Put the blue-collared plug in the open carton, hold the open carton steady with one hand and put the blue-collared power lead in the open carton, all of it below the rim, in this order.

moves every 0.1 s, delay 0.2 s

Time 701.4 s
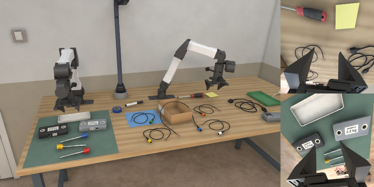C525 R402647513501600501599499513075 L624650597500600501599500515075

hold
L497500494499500500500
L494499486498499499494
L487499472497498499500
L478500455496498498494
L470500440494497498500
L465499429493496498496
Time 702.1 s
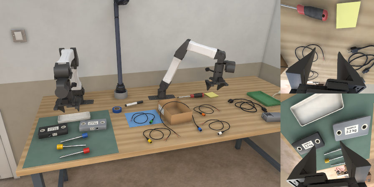C525 R402647513501600501599499513075 L622650593500600500599500515063

L465498423492494498500
L466498420491493497495
L467501419492492498500
L467502418492491499495
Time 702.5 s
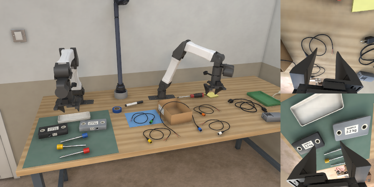C525 R402647513501600501599499513075 L613651575501600497599500514054

L468502417492491499500
L468504417493491500495
L465506418493491500500
L463506420494491500495
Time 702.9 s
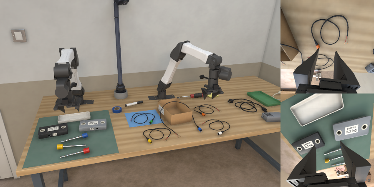C525 R402647513501600501599499513075 L604651555503600491599499516044

L462505422495491500500
L463504424495491500495
L464506426496491500500
L464508430497491500500
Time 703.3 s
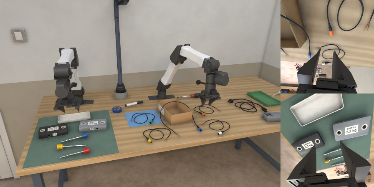C525 R402647513501600501599499513075 L594652534504599486598499519034

L467512437498492500500
L473517445498493500500
L481524459
L488532475502494500497
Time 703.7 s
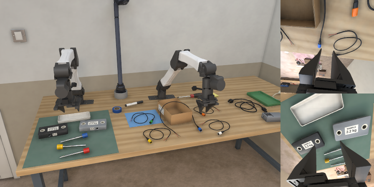C525 R402647513501600501599499513075 L584653515505598480597500523034

L495534488
L500532493
L504525495
hold
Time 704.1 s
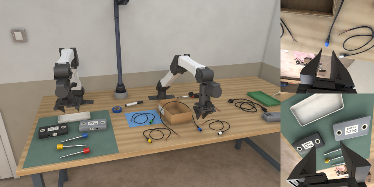C525 R402647513501600501599499513075 L581659509504598481597501526031

L503517498
hold
hold
L501514502503499500500
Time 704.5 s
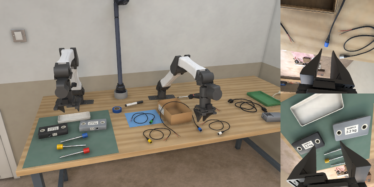C525 R402647513501600501599499513075 L581660508505598480596500527031

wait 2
L501522501504501500500
L500531500504503499500
L501541499504504499500
L501549499504505499500
L501548497
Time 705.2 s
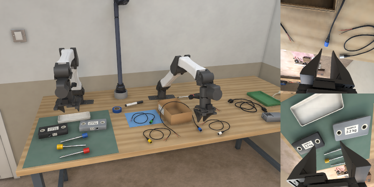C525 R402647513501600501599499513075 L581662508505598480596500527031

L501542495
L502531494
hold
hold
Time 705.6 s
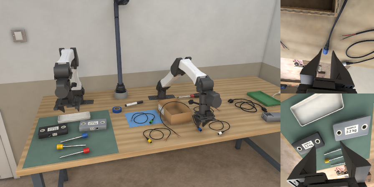C525 R402647513501600501599499513075 L581672508505598483597500524031

L500513499501502499469
hold
hold
hold
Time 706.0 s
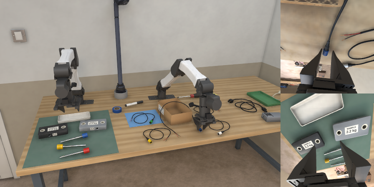C525 R402647513501600501599499513075 L582673506505598480597499524018

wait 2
R507499503498496498500 L498502502503506499500
R516499507496492495495 L497491501503511498500
R531499514494485491500 L495473503504521496500
R546498521491478486494 L493454505504532495500
R561495525487471481500 L490441508504541493500
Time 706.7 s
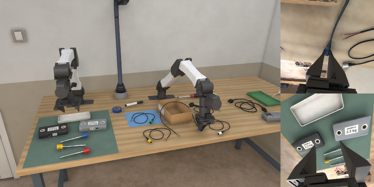C525 R403647514501600501599499515070 L582673507505598481598499521014

R570494526484467478496 L486436514505549492500
R575495526483465476500 L479442523508554492500
R578497526483464475496 L475447529509557492500
R580498525483464475500 L472452530508559491500
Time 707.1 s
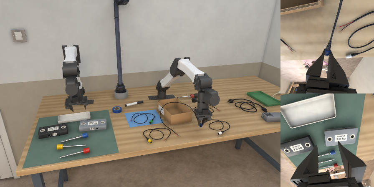C525 R416647522513599497593489536063 L579663507504598482600495492014

R580498525484464474497 L471461532509560491500
R580497525484464474500 L471469534510560491500
R579495525484464474496 L472474532510560491500
R579494526484464473500 L472478530508560490500
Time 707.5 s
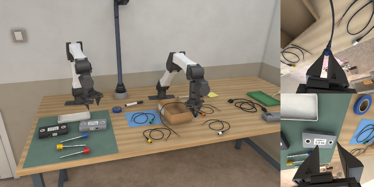C525 R435648530532594493574480564056 L571651514503599486585491448014

R579493527484464473496 L470482529507560490500
R578493528484464473500 L466487531506561490500
R577494528485464474496 L462493531505560490500
R577497529486464475500 L461498530504559491500
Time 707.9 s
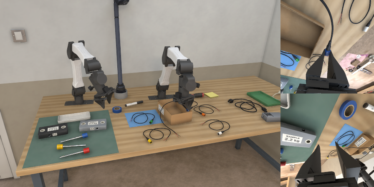C525 R454649538551586496548476584048 L563647522503600494551493414014

R578500530486464475497 L462501528503556491500
R578501530486464475500 L469501522502548492500
R578503531486463476496 L477500515501538493500
R576504531487464476500 L486498507499527494500
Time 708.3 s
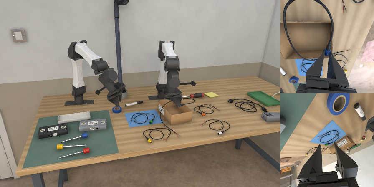C525 R473647545566575503517481597041 L551648533506600498504498400014

R572501530487465477500
R563497526488470479500
R554493519489475481500
R541490511
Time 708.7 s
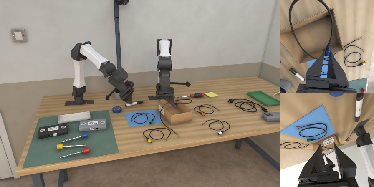C525 R490650554575564518485490598037 L546648536509600498479500402014

R530489505
R520491501496493491500
hold
hold
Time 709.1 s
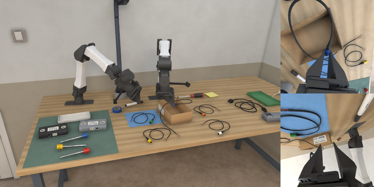C525 R499649557578557525470499595037 L546648535510599497477499403014

L501500500498500502500
R508498501 L501506499497497505500
L501516497496494511500
L500526495495490516500
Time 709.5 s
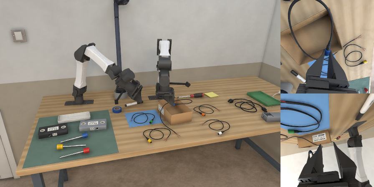C525 R500648557579556525469501595037 L546648535510599497477499403014

L501533494494487520500
L499538492493486522500
L498541492493486523500
L498543492493487523500
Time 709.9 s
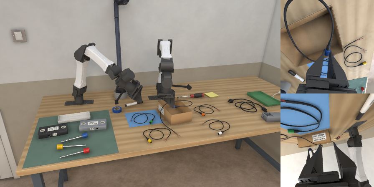C525 R501648557579556525469501595037 L548654536500600496485496401014

L499543493494488522500
L500542493495489521500
L499537493496490518500
L497529493496492515500
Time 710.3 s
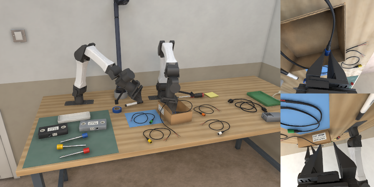C525 R501648557579556525469501595037 L549664535484598491497490401014

L496520494
L496513495497497508500
hold
hold
